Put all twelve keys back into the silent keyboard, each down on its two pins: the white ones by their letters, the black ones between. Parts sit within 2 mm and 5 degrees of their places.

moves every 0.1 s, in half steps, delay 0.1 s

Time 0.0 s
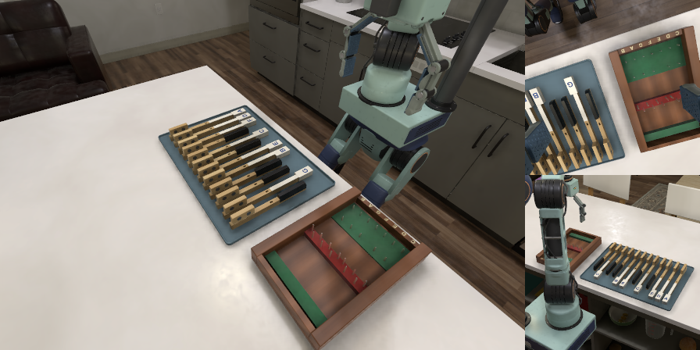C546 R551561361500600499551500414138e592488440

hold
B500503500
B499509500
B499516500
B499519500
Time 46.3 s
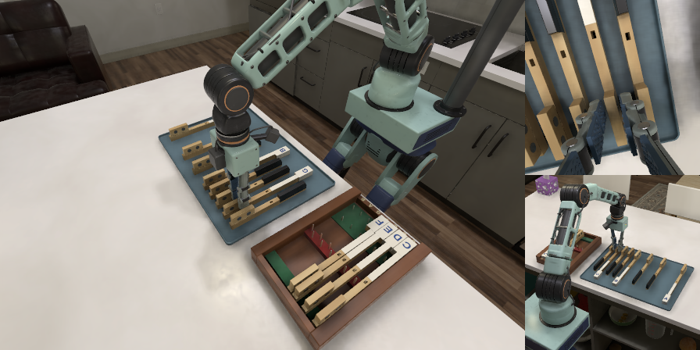C546 R487627357500600500555500417015e555518398

hold
hold
hold
R500488500
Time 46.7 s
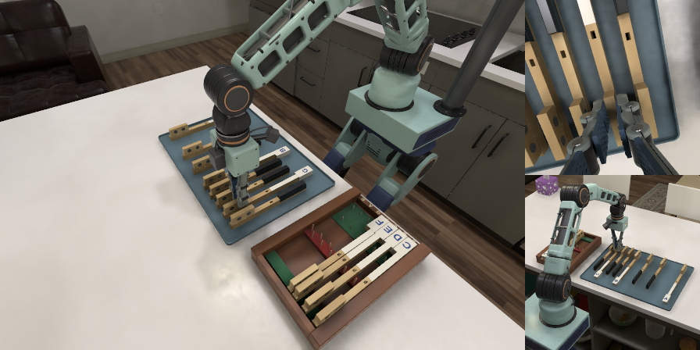C546 R487627357500600500555500417011e555518398

R500464500
R504436493
R512416484
R526418466
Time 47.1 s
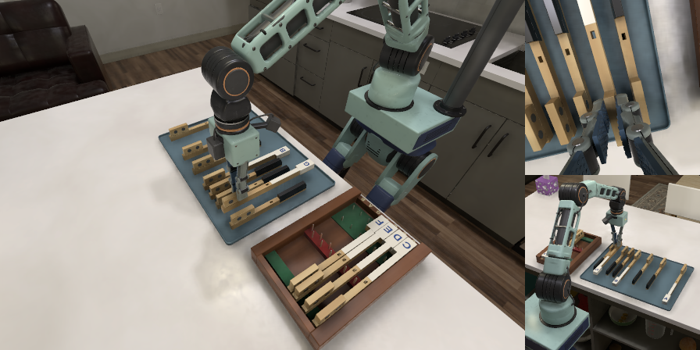C546 R488617356500600499555500417011e557515399

R544436443
R556462427
R560480420
R563490417501500498500
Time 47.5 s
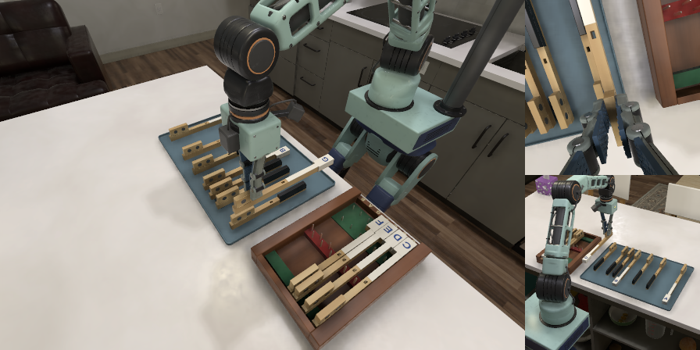C546 R498605343500600500555500417011e563512398

R563498417
R560504420
R558506424
R551508434
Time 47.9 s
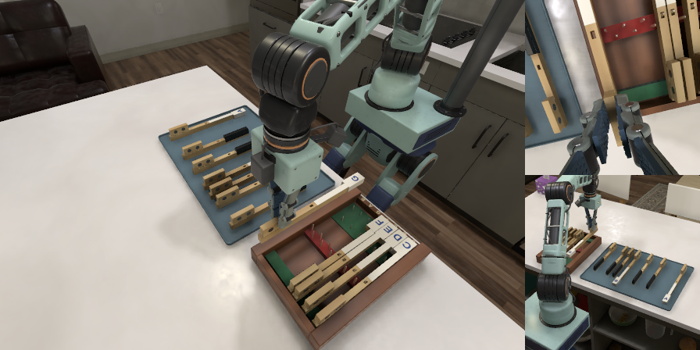C546 R511605326500600500555500417011e568516390

R541510449
R528512465
R515512478
R507510490
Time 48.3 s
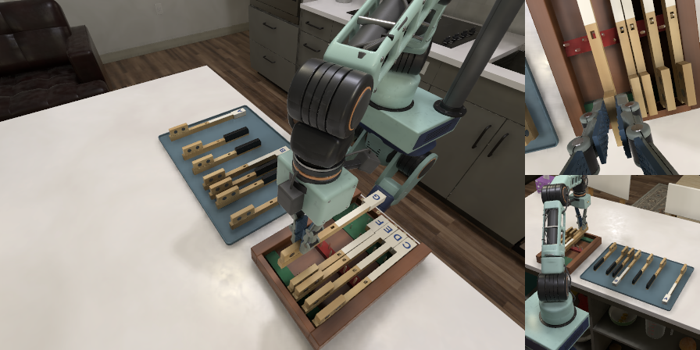C546 R519607315500600500555500417011e571520384

hold
R500500500
R500500500
hold
R500502500
R500506500
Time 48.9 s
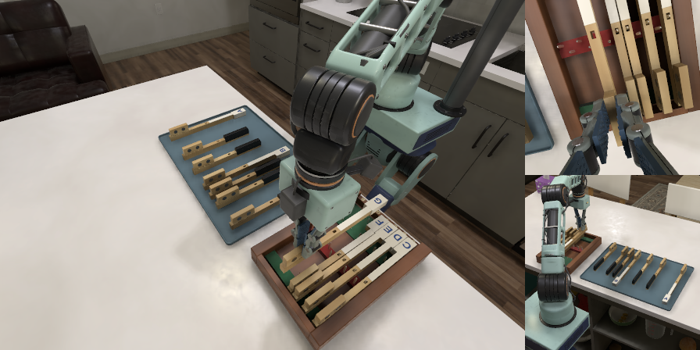C546 R520608314501600500555500417011e571520384

R500514500
R500522500
R500526500
R500526500
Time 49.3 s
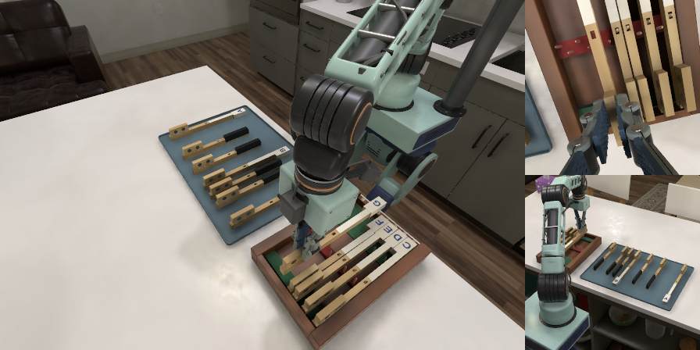C546 R520611314500600500555500417011e571521383

R500524500
R500522500
R500520500
R500518500
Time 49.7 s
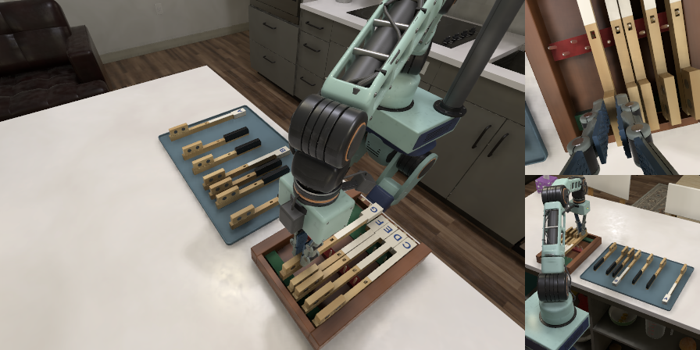C546 R520617314501600500555500417011e570523382

R500514500
R500510500
R500506500
Re510500494
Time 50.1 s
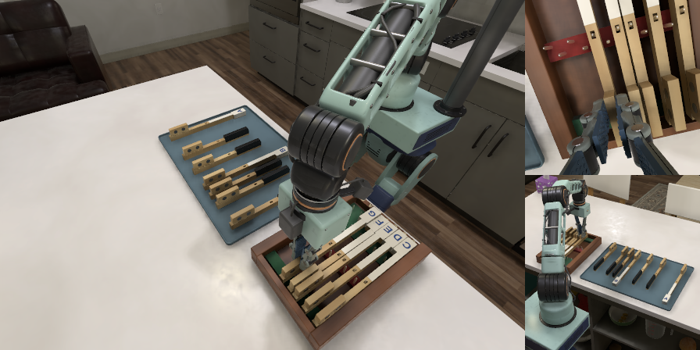C546 R520620314500600500555500417011e570523381

hold
R502500501502500501500
hold
hold
